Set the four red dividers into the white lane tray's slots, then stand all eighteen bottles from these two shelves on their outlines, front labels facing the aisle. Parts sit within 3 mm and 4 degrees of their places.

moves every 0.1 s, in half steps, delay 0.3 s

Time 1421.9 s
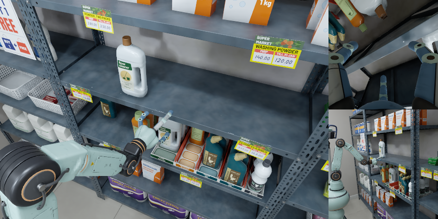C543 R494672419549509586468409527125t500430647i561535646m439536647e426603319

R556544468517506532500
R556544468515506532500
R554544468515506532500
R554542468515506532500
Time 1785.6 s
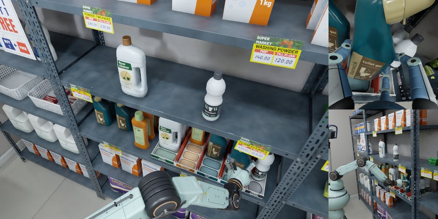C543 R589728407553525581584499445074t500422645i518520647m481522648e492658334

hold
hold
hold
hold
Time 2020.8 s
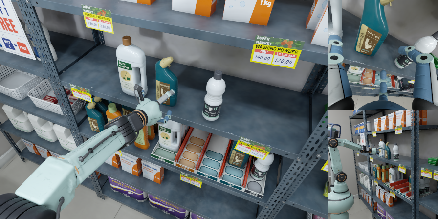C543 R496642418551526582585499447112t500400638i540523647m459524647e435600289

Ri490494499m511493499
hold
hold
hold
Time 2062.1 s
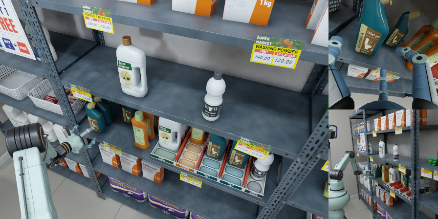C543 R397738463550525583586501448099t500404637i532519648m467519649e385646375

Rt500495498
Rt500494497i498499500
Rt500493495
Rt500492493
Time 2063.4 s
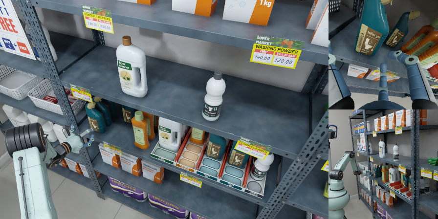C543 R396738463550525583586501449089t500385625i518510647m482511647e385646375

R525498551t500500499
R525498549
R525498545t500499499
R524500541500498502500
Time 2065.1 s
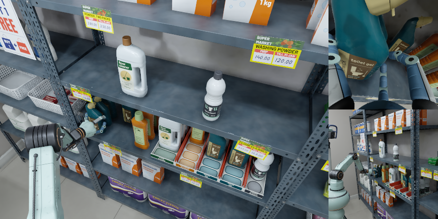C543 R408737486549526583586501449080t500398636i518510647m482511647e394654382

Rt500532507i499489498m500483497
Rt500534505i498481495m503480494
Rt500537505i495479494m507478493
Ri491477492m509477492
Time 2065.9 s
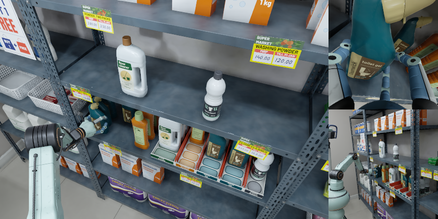C543 R408737486549526583586501449073t500420644i519519648m483521648e394654382

R502488500
R500480502500500498500
R498472502
R498470500500500500500
R498478500
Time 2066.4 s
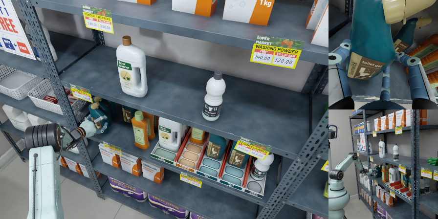C543 R409736486549526583586500449073t500420645i518519648m482521648e395653381

hold
hold
hold
R516496480502500502500
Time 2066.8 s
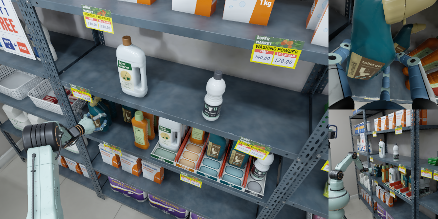C543 R408731486549526583586499449073t500420645i518519648m482521648e395650380

R534494462
R554492444
R570494433t500505503i500485497m500482497
R580494430t500505504i498481496m504480495
R584494431t500509506i495479494m508478493
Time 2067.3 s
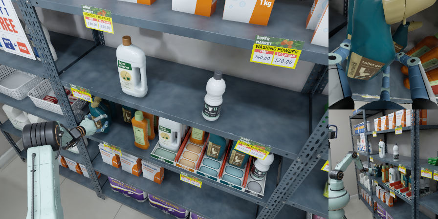C543 R412731482549526583586500449073t500420645i518519648m482521648e397647378

R584494431t500516508i494479493m510477491
R582492431t500525510i494479492m511477490
R584492433t500538510m511477490
R586494435
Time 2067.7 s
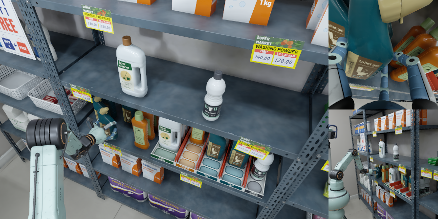C543 R428730467549526583586500450075t500410642i517514647m480515647e406638374

R585494437
R585494441t500519503i502494499m502492498
R588492445t500521503i503490498m502487497
R590494448t500524504i504485497m503482495
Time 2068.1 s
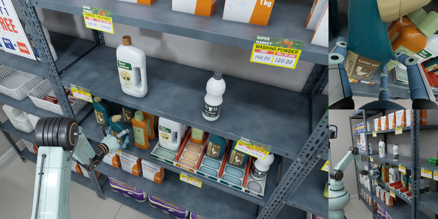C543 R447729452549526583586500449074t500412643i517514647m481515647e418632369

R584494453t500530506i502483497m506479494
R577496458t500527508i500482496m510477492
R572496464t500520508i497481495m511476491
R570496463500502500500
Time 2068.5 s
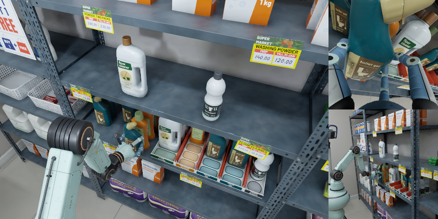C543 R466728440549527583586500449073t500416642i518516647m480517648e431628364

R572498464
R572498464502502502500
R574498464
R574498464
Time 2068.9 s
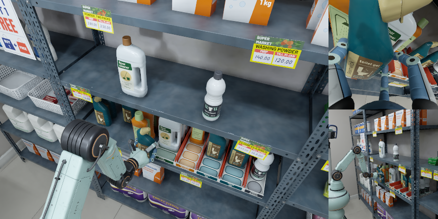C543 R483728431549527583586499449073t500413643i518514647m482516648e442627359

R574498464
R572498464
R572500464
R575500462
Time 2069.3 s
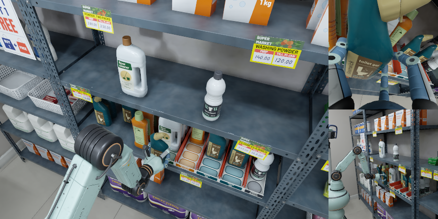C543 R499728423550527583586500448073t500413642i518514647m482515648e452628353

R579498462
R583498461
R583498459500502500500
R581498459
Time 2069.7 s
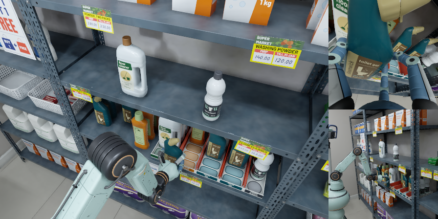C543 R516728415550527582586500448073t500413642i518514647m482515648e462629347

R581498461
R585498461
R587498459
R587498457
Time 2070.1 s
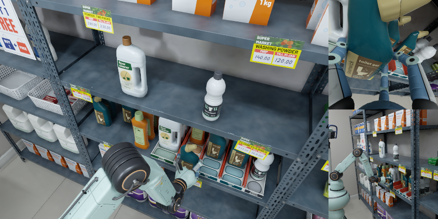C543 R534728406550527582585499448073t500412642i518514647m482515648e472632339

R587496461502502502500
R584498467
R579496476
R574494484500502500500
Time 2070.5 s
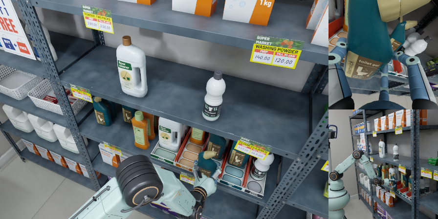C543 R553728397550527582585499448073t500412642i518514647m482515648e480637332

R565494497
R555494510502504500500
R547492527502504500500
R542490541502504500500
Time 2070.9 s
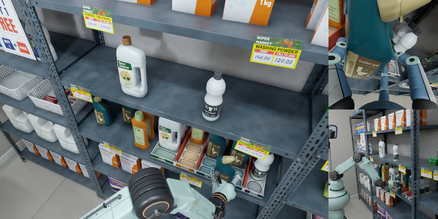C543 R572728391551527582585499447073t500412642i518514647m482515648e487643327

R534490554500504500500
R527492561500504502500
R520508555
R515526544502502500500
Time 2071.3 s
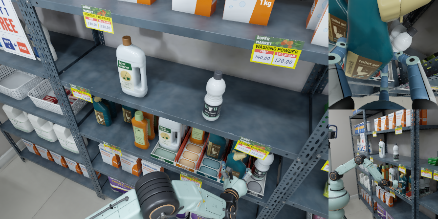C543 R583727396553527581584499445073t500412642i518514647m482515647e491649329

R510534533
R507530525
R502516514
hold
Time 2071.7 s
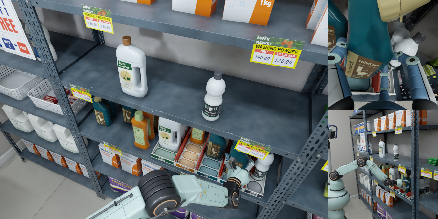C543 R589729408554527579583499444073t500412642i518514647m482515647e492657335

hold
hold
hold
hold
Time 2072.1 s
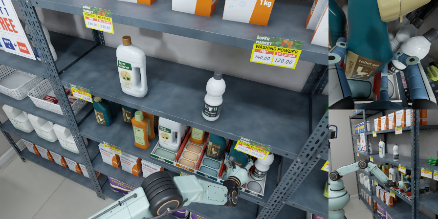C543 R590734412555527579583499444073t500412642i518514647m482515648e494662337

hold
R506502503500498502500
R512506503500496502500
R513510506500496500500
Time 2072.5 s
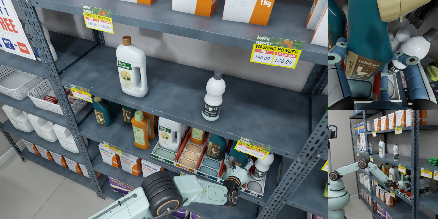C543 R590734412555527579583499444073t500412642i518514647m482515647e493662337

R510508505502496500500
R504502502
R500500500
hold
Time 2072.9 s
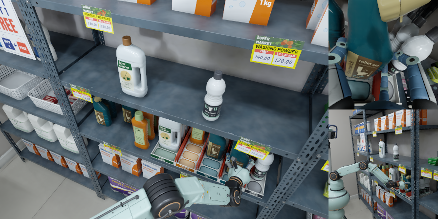C543 R592735412553528580584499445073t500412642i518514647m482515648e495666337

hold
hold
hold
hold
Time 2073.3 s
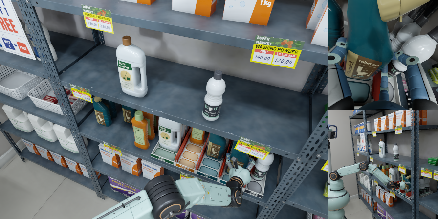C543 R593736413552527581584499446073t500412642i518514647m482515647e495668337

hold
R500498500500500500500
hold
hold
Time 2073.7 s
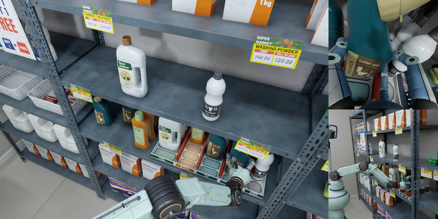C543 R593736413552527581584499446073t500412642i519514647m482515647e495668337

hold
Rt500490497i513508501m487508501
Rt500493497i512506500m487506500
R500498500t500491496m487505500
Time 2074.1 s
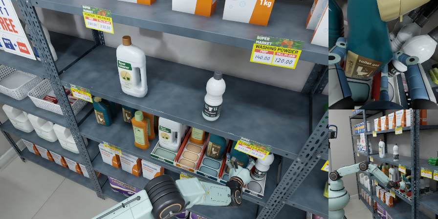C543 R593736413552527581584499446073t500412642i519514647m482515647e495667337

R500502500498500500500t500486490i513507499m486506499
Rt500492495i513506499m486507499
Rt500498499i510504499m489505499
Rt500505504m494502500
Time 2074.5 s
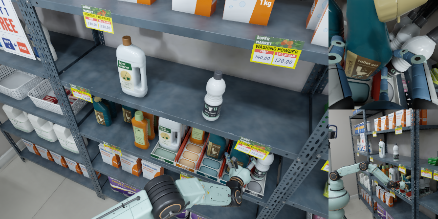C543 R593735413552527581584499446096t500403639i529519647m470520648e495667337

Rt500506504i501500500
Rt500505503m498499500
Rt500504502m497498499
Rm497497499
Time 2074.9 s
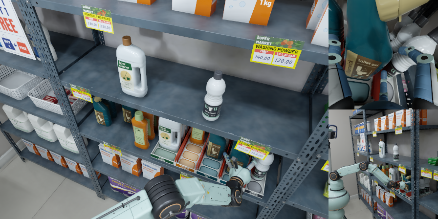C543 R593736413552527581584498446115t500399637i540524646m459525647e495667337

Rt500502501m496498499
Rm495499500
R498500496m495501500
R491496487t500499500m494502501
R485494476t500499500m495504501
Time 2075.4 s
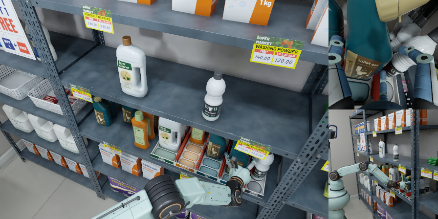C543 R593736413552527581584498446111t500404639i540524647m459523646e495667337

R479496468m496504501
R480498466m500503500
R485500472m504499500
R488500483t500501500
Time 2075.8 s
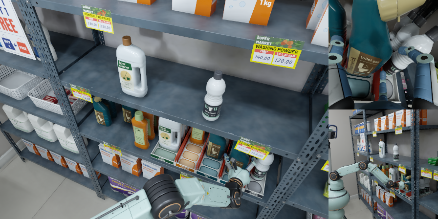C543 R591735410552528581584498446114t500404640i540524647m455525647e495664336

R495500491m503497499
hold
Rt500501500
hold
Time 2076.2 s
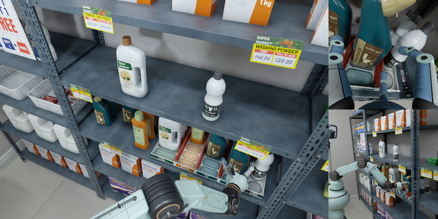C543 R588735405552528581584498446114t500403640i540524647m456527647e494659334

hold
Rt500499500
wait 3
R477500508
R454498515
R431498521
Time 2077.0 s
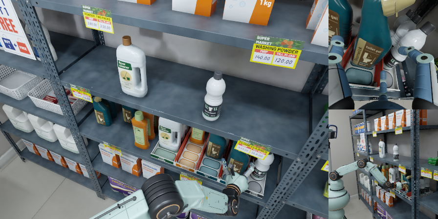C543 R587735404552528581584498446111t500404640i540524647m458524646e494659333

R417498525
R410498528
R413498527
R415500527
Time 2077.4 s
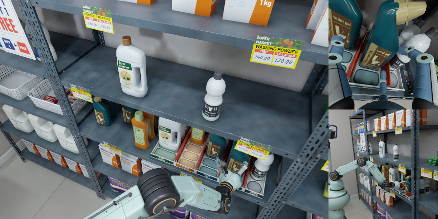C543 R580735406552527581584498446111t500404640i540524647m458524646e490654336

R413500527
R408500528
R402500532502498500500
R406502530
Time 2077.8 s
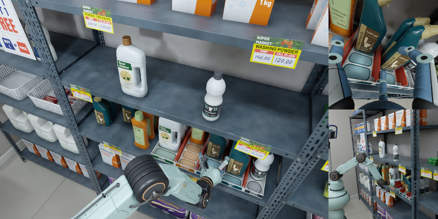C543 R558734413552527581584498446111t500404640i540524647m458524646e482646342

R412502529
R412500529
R410502528
R404502530
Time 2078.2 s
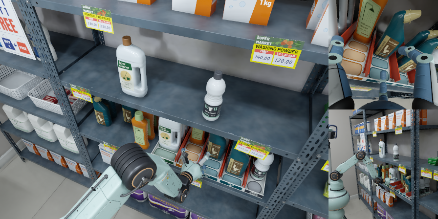C543 R538734419551527581585499447111t500404640i540524647m458524646e473640348

R402502532
R402502530
R404502530
R404502532
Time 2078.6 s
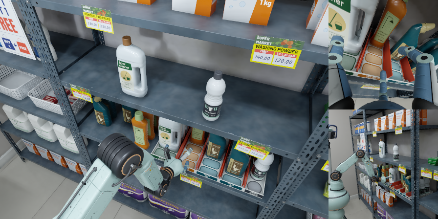C543 R517735426551526582585499447111t500404640i540524647m458524646e463637355

R400502533
R400502533
R402502534
R402502535
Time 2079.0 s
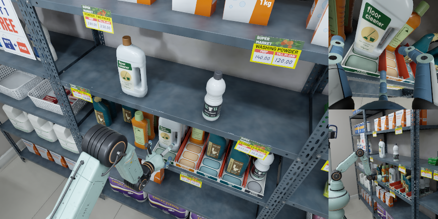C543 R496735433551526582585499447111t500404640i540524647m458524646e451635362

R401502537
R401502539
R403502538
R401502539502500500500
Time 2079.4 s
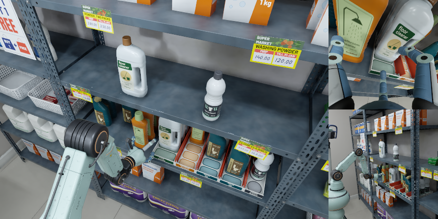C543 R474735441551526582585500447111t500404640i540524647m458524646e436635369

R401502537
R401502539500500500500
R401502539
R401502539
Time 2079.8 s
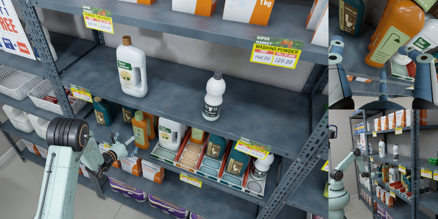C543 R452736449551526582585500447111t500404640i540524647m458524646e420637373

R403502540
R403502542500502500500
R407502542
R412500549
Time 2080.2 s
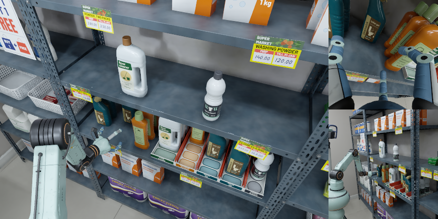C543 R430736458552526582585500447111t500404640i540524647m458524646e405640375

R422502552
R444502548
R472500539
R490498521
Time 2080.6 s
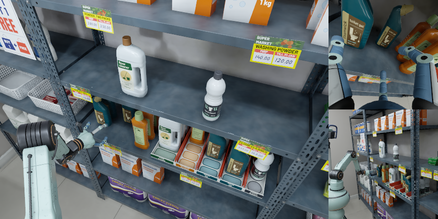C543 R410736468553526581584500445111t500404640i540524647m458524646e393646377

R497500506
hold
hold
R502500500t500505503i491494500m510495500
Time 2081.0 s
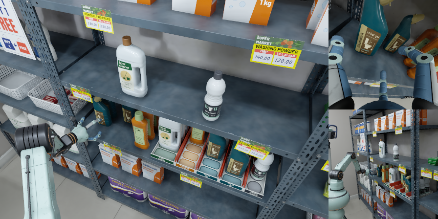C543 R402737477553526581584500446111t500404640i540524647m458524646e389651379

Rt500491494i488493502m512493502
Rt500482486i488493501m512493501
Ri488493500m512493501
Rt500489490i487493499m513492499
Rt500495495m511494499
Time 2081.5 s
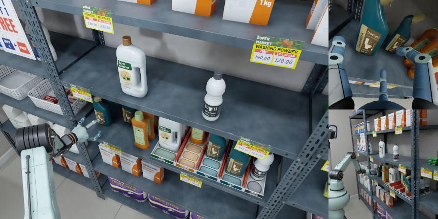C543 R402737477552526581584500446101t500405640i534520647m464521647e389651379

Rt500497497
hold
hold
R508500517
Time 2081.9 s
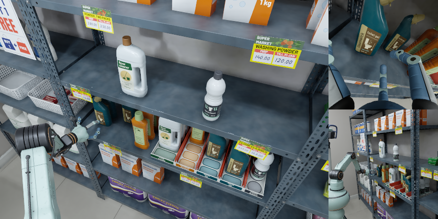C543 R402737477552526581584500446092t500387626i520512647m478512647e389651379

R518500534502500502500
R525500547
R528500553500498500500
R529500551
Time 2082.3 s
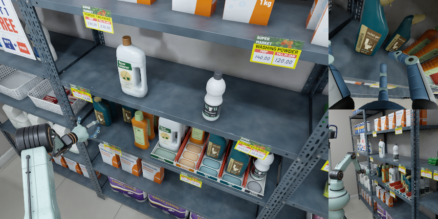C543 R402737478552526581584500446088t500386625i518511647m481511647e389652379

R527500547
R526500541
R524500537
R521500532
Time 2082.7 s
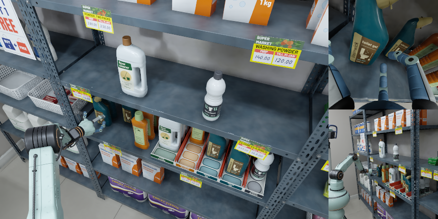C543 R408737489552525582584501446088t500386625i518511647m481511647e393656383

R517500528
R510500517
R504500504
hold
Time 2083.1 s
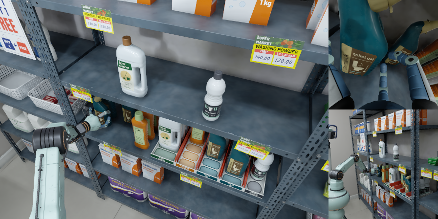C543 R414737497552526582584500446088t500386625i518511647m481511647e397661385

hold
Rt500520516
Rt500532520
Rt500531518
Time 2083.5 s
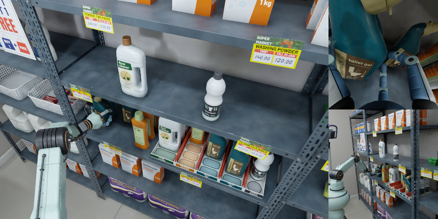C543 R415736499552525582584501446088t500386625i518511647m481511647e398662386

Rt500534513
Rt500539510i500497499m501494499
Rt500540508i500492498m501488498
Rt500540505i500484496m502480496
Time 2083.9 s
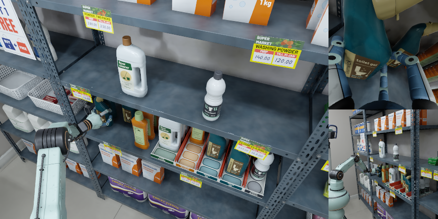C543 R415736499552525582585501447076t500408641i518513647m482514647e397662386

Rt500538504i496480494m507477494
Rt500534504i494479493m507477493
Rt500529505
hold
